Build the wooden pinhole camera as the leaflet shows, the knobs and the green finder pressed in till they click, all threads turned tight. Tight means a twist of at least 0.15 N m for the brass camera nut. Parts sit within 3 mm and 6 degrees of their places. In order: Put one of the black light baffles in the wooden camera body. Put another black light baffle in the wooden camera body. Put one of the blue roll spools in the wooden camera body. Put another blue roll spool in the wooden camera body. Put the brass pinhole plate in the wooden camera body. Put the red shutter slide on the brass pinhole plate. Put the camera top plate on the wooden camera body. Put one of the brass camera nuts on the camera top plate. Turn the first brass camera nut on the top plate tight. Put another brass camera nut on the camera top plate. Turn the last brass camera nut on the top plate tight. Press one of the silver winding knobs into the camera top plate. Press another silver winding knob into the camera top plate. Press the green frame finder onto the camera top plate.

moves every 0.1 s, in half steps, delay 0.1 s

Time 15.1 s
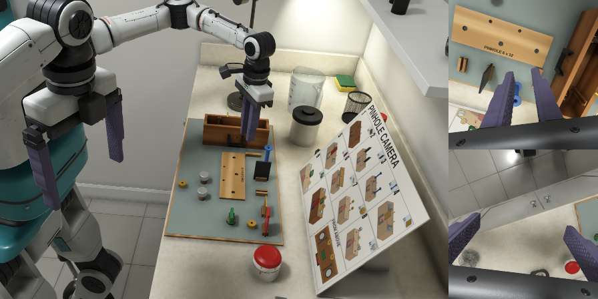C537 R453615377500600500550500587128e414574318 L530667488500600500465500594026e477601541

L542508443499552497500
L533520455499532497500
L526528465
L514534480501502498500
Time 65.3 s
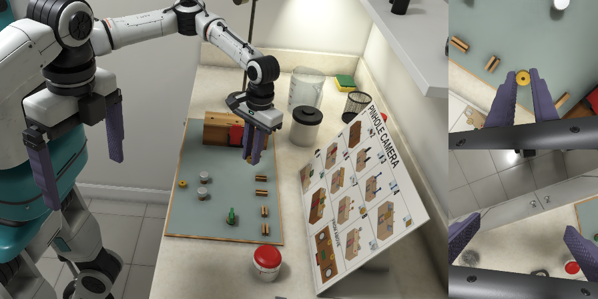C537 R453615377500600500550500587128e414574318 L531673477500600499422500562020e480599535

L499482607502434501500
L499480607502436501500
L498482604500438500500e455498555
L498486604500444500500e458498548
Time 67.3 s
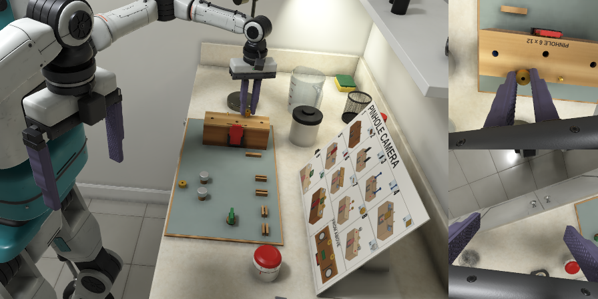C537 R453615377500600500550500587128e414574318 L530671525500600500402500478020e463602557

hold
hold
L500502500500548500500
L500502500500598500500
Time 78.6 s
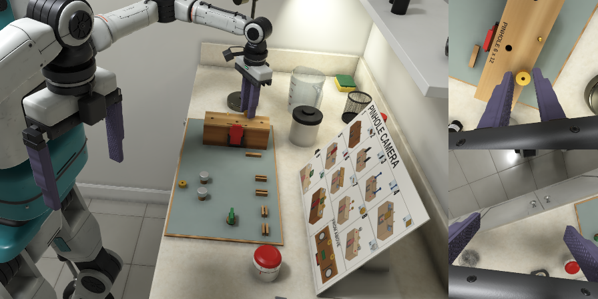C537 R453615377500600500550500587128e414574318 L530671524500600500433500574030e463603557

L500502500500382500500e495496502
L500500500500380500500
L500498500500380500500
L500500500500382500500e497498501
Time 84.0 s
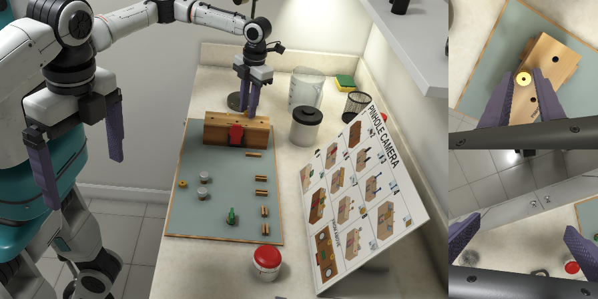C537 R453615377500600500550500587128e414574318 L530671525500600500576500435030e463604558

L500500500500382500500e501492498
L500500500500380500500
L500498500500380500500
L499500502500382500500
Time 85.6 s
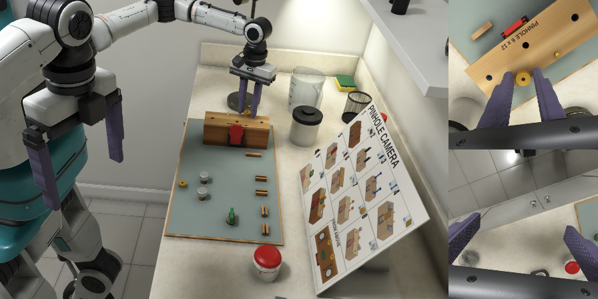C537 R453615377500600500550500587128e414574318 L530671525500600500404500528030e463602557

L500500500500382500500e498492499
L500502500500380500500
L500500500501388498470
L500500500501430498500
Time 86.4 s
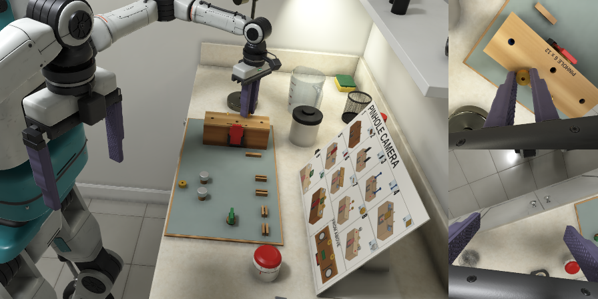C537 R453615377500600500550500587128e414574318 L530671525500600500431500428021e463602557

hold
L500500500500550500500
L500500500500598500500e500496500
L500500500499616502500
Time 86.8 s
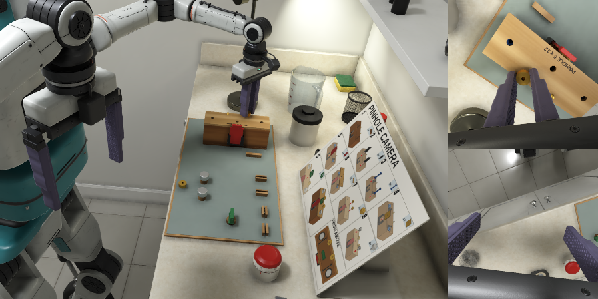C537 R453615377500600500550500587128e414575318 L530671525500600500421500438021e463602557

L500500500499618502500
L500500500500620500500
L500500500500620500500
L500500500499618502500e501496498
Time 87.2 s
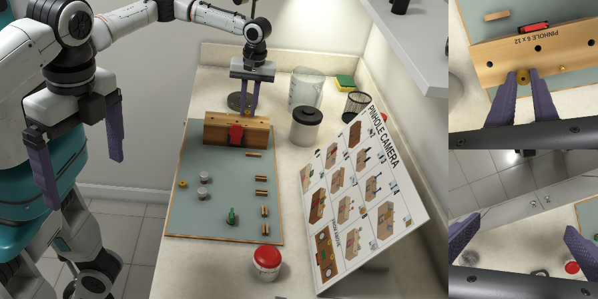C537 R453615377500600500550500587128e414574318 L530671525500600500402500522021e462603558

L500500500499618502500
L500500500500620500500
L500500500500620500500
L500500500500620500500e500500500
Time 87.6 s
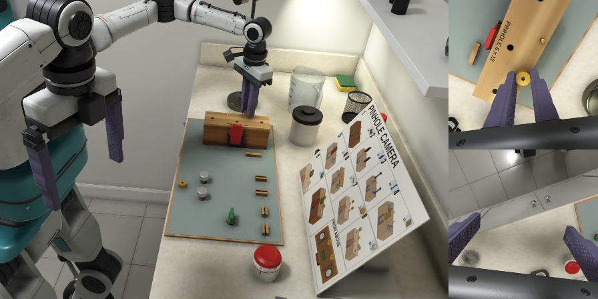C537 R453615377500600500550500587128e414574318 L530671525500600500466500594021e463603557

L500500500500618500500
L500500500500618500500
L500500500500620500500e500500500
L500500500500620500500
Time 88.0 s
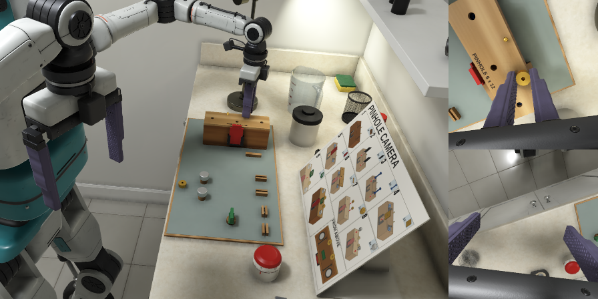C537 R453615377500600500550500587128e414574318 L530671525500600500541500591021e463603557

L500500500500620500500
L500500500500620500500
L500500500500618500500e497496501
L500500500500618500500
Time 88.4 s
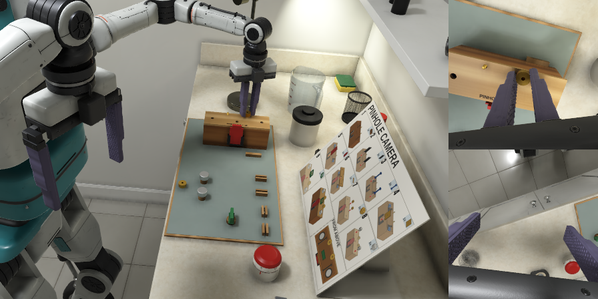C537 R453615377500600500550500587128e414574318 L530671525500600500599500513021e463604557

L500500500500620500500
L500500500500620500500
L500500500500618500500e497498501
L500500500500618500500
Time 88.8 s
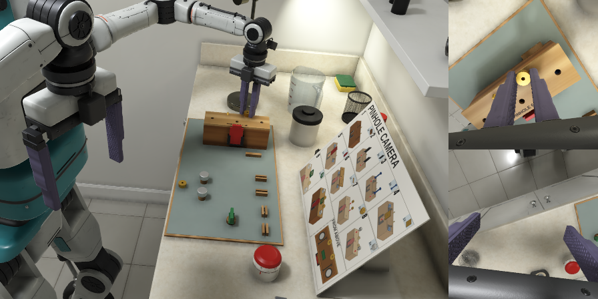C537 R453615377500600500550500587128e414574318 L530671525500600500580500440021e463604558

L500500500500620500500
L500500500500620500500
L500500500500610500510e497498501
L500500500500570500500
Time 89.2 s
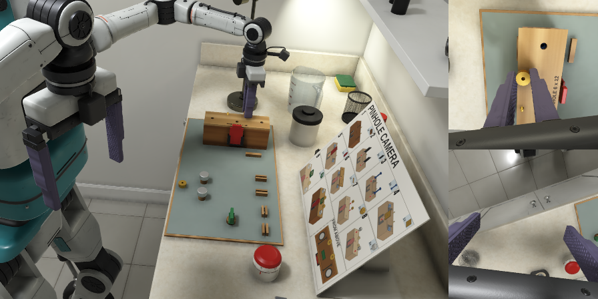C537 R453615377500600500550500587128e414574318 L530672525500600500493500400021e463604558

hold
hold
hold
L500500500500500500500
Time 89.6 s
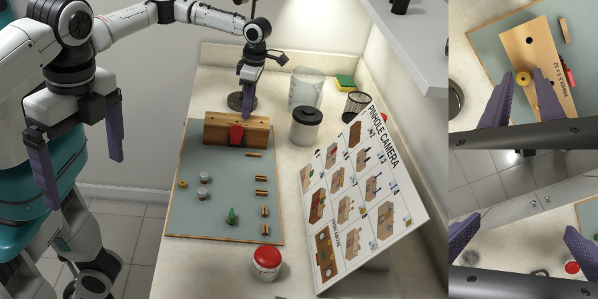C537 R453615377500600500550500587128e414574318 L530672525500600500473500404031e463604558

L500500500500492500500
L500500500500454500500
L500500500500414500500
L500500500500396500500
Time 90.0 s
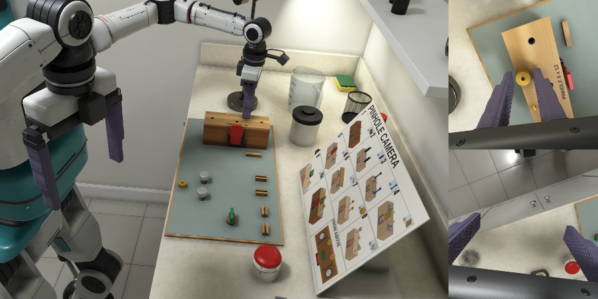C537 R453615377500600500550500587128e414574318 L530671525500600500487500401031e463604558

L500500500500392500500e503494497
L500500500500390500500
L500500500500390500500
L499500502500392500500
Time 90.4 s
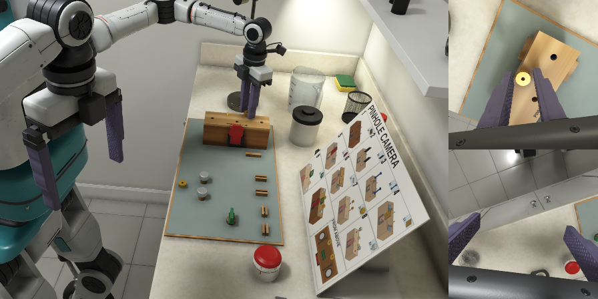C537 R453615377500600500550500587128e414575318 L530671525500600500570500428031e463604558

L500500500500392500500e497494501
L500500500500390500500
L501500498500390500500
L500500500500390500500
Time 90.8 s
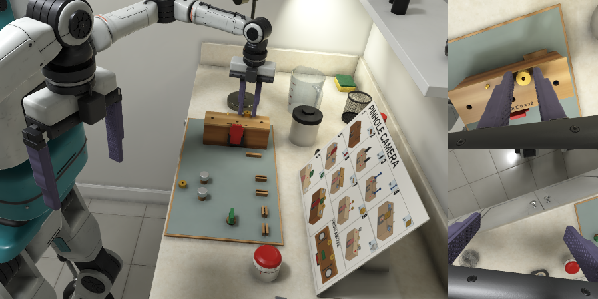C537 R453615377500600500550500587128e414574318 L530671525500600500600500491031e462603558

L500500500500392500500e503496497
L500500500500392500500
L500500500500390500500
L499500502500390500500
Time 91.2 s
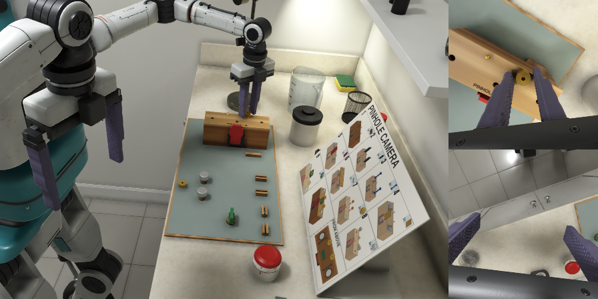C537 R453615377500600500550500587128e414575318 L530671524500600500567500574031e463604557

L499500502500398500470e500494500
L500500500500436500500
hold
hold
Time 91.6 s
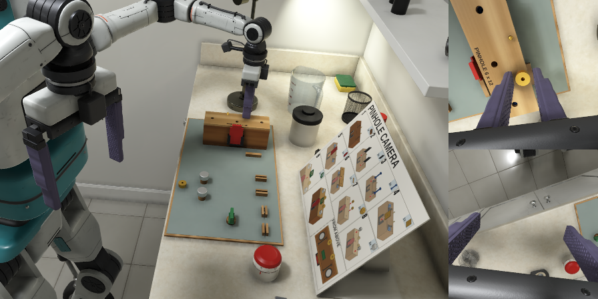C537 R453615377500600500550500587128e414574318 L530671525500600500515500599031e463603557

hold
hold
hold
hold
hold
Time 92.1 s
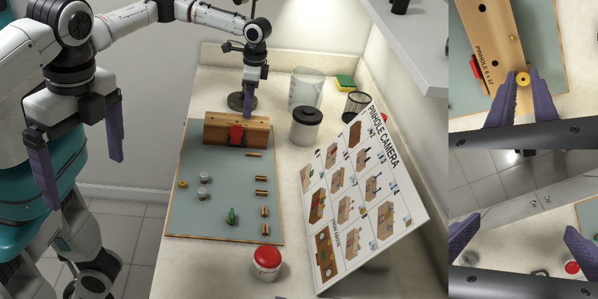C537 R453615377500600500550500587128e414574318 L530672525500600500515500599021e463603557

L500506500500544500500
L500510500500590500500
L500510500499608502500
L500510500499610502500e497500501
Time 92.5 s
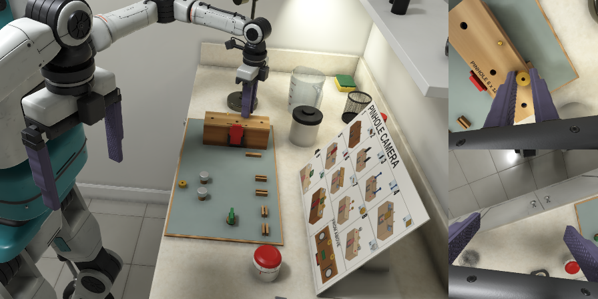C537 R452615377500600500550500587128e414574318 L530672525500600500562500578021e463604557

L500510500500612500500e500498500
L500510500500612500500e500502500
L500510500500610500500e503504499
L500510500500610500500e499506502
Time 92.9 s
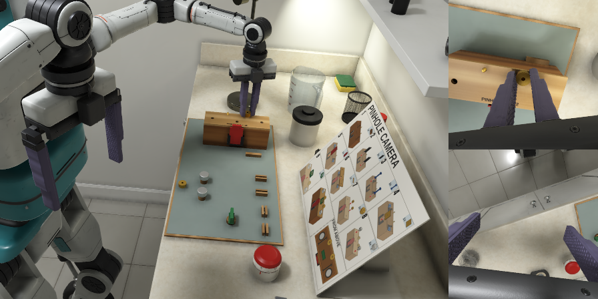C537 R452615377500600500550500587128e414574318 L530672525500600500598500518021e463603557

L500510500500610500500e499506502
L500510500500610500500e503502499
L500510500500612500500e500500500
L500510500500612500500
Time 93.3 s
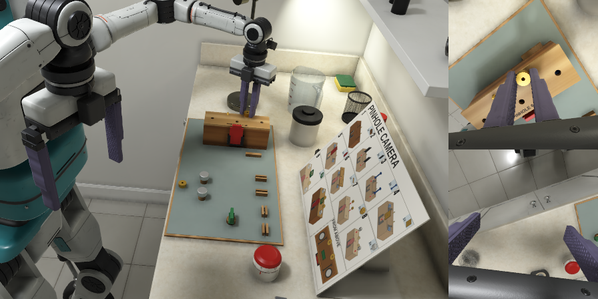C537 R452615377500600500550500587128e414574318 L530672525500600500581500441021e463604557

L500510500500610500500
L500510500500610500500
L500510500500612500500
L500510500500604500500e503502499
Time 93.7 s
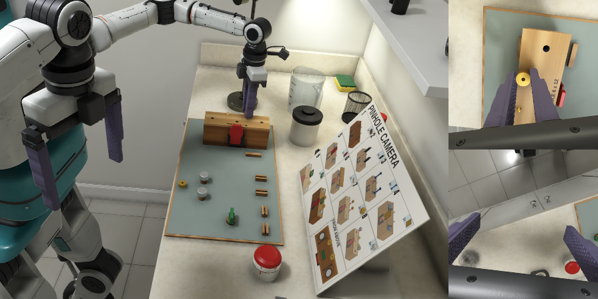C537 R453615377500600500550500587128e414574318 L530672525500600500513500401021e463604558

L500510500500568500500e500498500
hold
hold
hold
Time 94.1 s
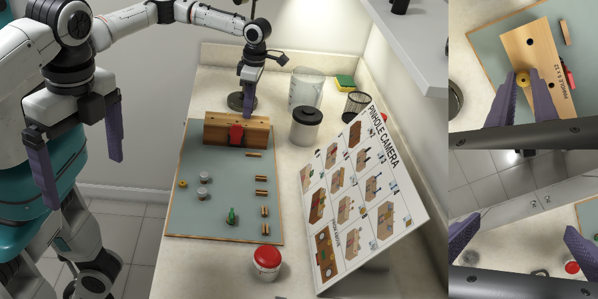C537 R453615377500600500550500587128e414574318 L531672525501600500474500403021e463604558

L498504499501502503500
L498500499501502503510
hold
hold
hold
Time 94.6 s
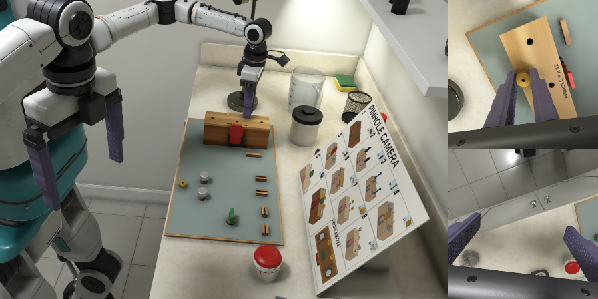C537 R453615377500600500550500587128e414574318 L531672525500600500473500404021e463604557

L500500500
hold
hold
L500476500
L497454497
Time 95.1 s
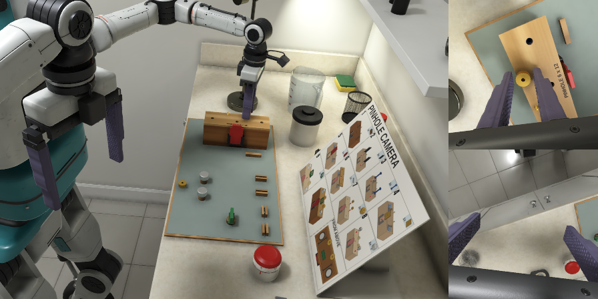C537 R453615377500600500550500587128e414574318 L530672525500600500473500404031e463604557

L480452473500490500500
L461468446500478500512
L450492429500470500500
L444516422500466500500e501494498
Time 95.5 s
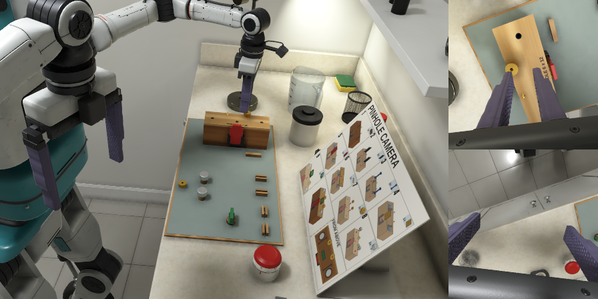C537 R453615377500600500550500587128e414574318 L526663519500600500481500402031e462602558

L441528419500464500500
L442530417499460502500
L443530420497456501500
L445530421497456501500
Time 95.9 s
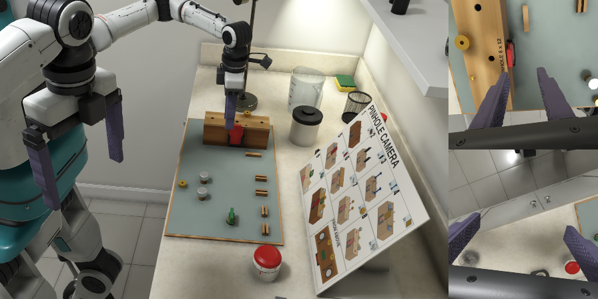C537 R453615377500600500550500587128e414574318 L512669499500600501512501401043e464602556

L443532420500456500500
L443532420500456500500e531496469
L443532420497458501500e534494464
L445530421497460501500
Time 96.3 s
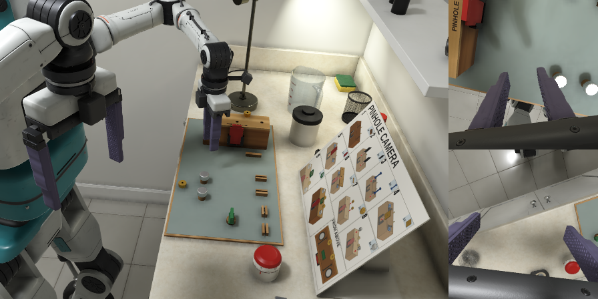C537 R453615377500600500550500587128e414574318 L502675484500600501539501408043e469602551

L444530422499464502500
L447528426500468500500
L457522440498476499500
L471516459497486501500
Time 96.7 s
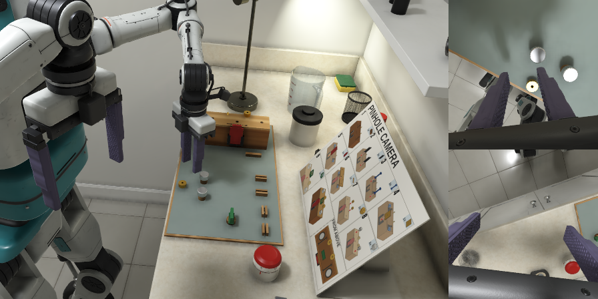C537 R453615377500600500550500587128e414574318 L490681467500600501562500422043e478602540

L485508479499494502500
L496504494
hold
hold
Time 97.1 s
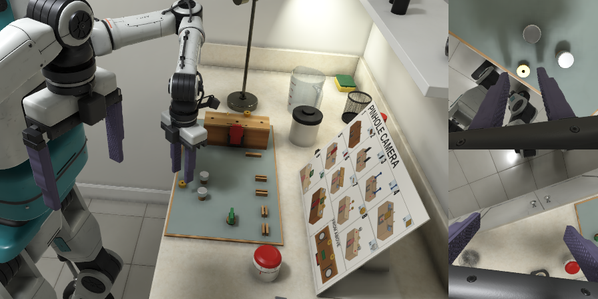C537 R453615377500600500550500587128e414574318 L485683461500600500567500426043e481603535

L499518502498498499500e499504502
L500534500e501510496
L500538500
L502532501
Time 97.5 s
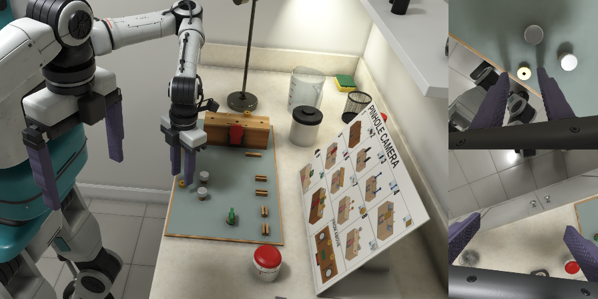C537 R453615377500600500550500587128e414574318 L485687462500600500568500427043e481604535

L500518500
hold
hold
hold
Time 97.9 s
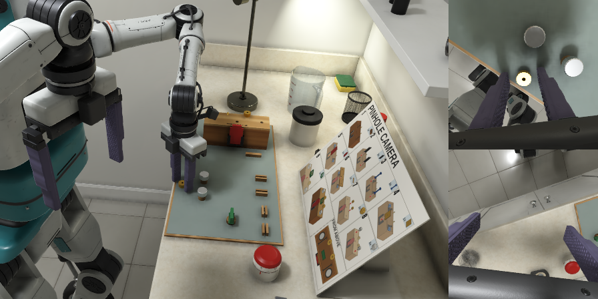C537 R453615377500600500550500587128e414575318 L485692462500600500568500427043e482606535

L500500500500500500460
L500500500500500500460
L500500500500500500460
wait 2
L500500500500500500479
hold
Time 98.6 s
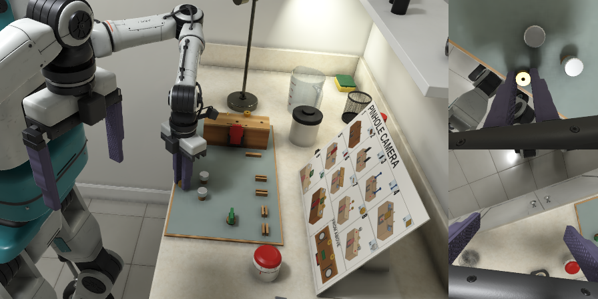C537 R453615377500600500550500587128e414575318 L485692462500600500568500427021e482606535

hold
L500486500
L500460500
L508446514500484500500
L517450534500456500500
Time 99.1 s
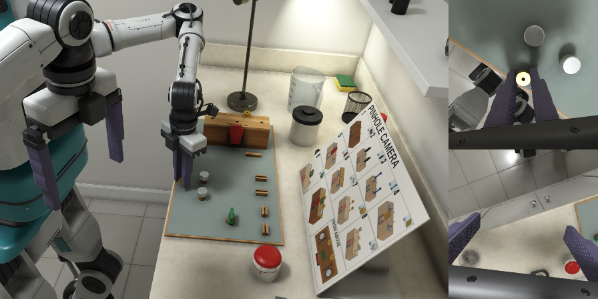C537 R453615377500600500550500587128e414575318 L486688462500600500568499427021e481605535

L523464550500436500500e469486546
L525476553502428501500e471490542
L523482550502428501500e472496538
L522486547502428501500e472494534
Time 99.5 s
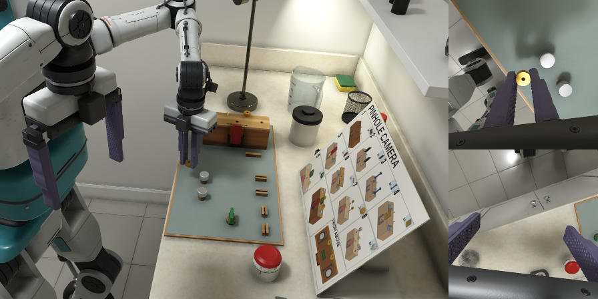C537 R453615377500600500550500587128e414574318 L490679472500600500595500468021e474602546

L520488547500428500500
L521488545500428500500
L520486542500428500500
L519488540502428501500
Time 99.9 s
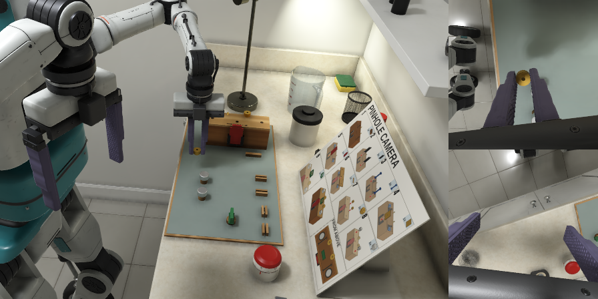C537 R453615377500600500550500587128e414575318 L495676482500600500598500521021e467602553

L519488540502428501500
L519488540500428500500e477496521
L519488540500428500500
L519490540500428500500
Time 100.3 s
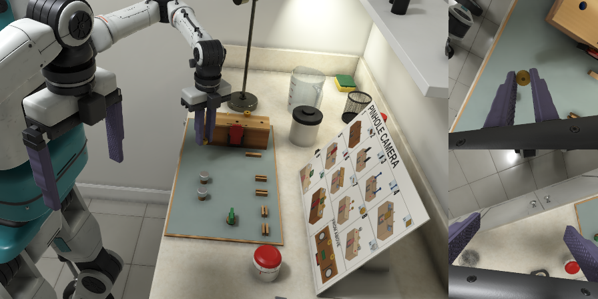C537 R453615377500600500550500587128e414574318 L499674490500600500577500564021e464602556

L519490540500428500500
L519488540502428501500
L518488541502428501500
L519490540501428498500
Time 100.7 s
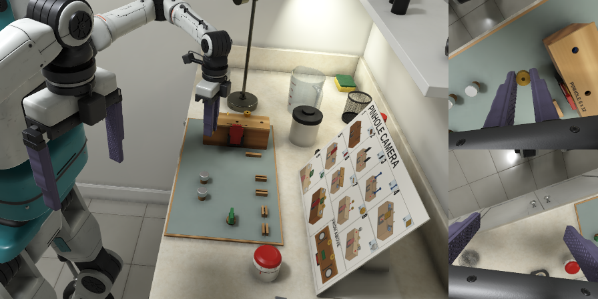C537 R453615377500600500550500587128e414574318 L503671498500600500532500595021e459603560

L520490542501428498500e482500512
L521490545500428500500e483496511
L523490546500428500500
L522490547500428500500
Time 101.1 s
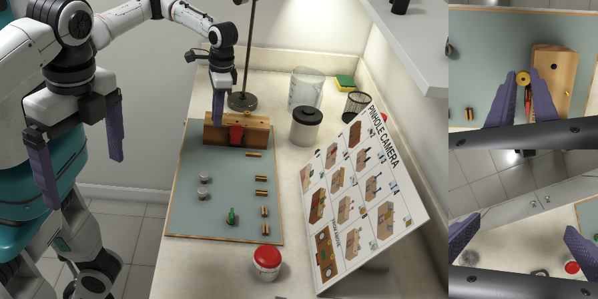C537 R453615377500600500550500587128e414574318 L507669508500600500478500598021e456603563

L523490550500430500500
L524492554502430501500
L523496552503438499500
L519498544501452498500
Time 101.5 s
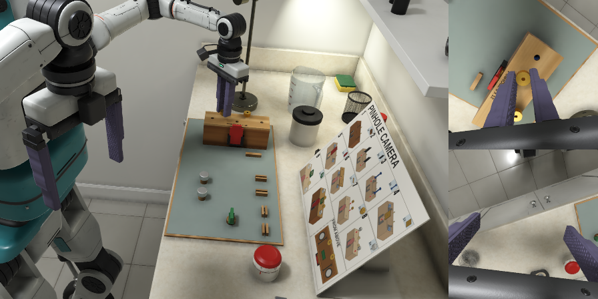C537 R453615377500600500550500587128e414574318 L512667519500600500431500572021e453604564

L514498529500470500500
L506498511500488500500
L502500501
hold
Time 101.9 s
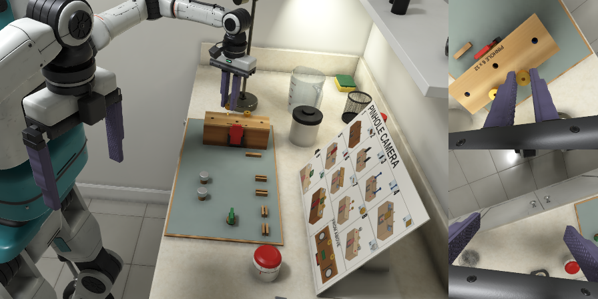C537 R453615377500600500550500587128e414574318 L515667525500600500415500553021e452605565

hold
L500508500
L500516500
L500518500
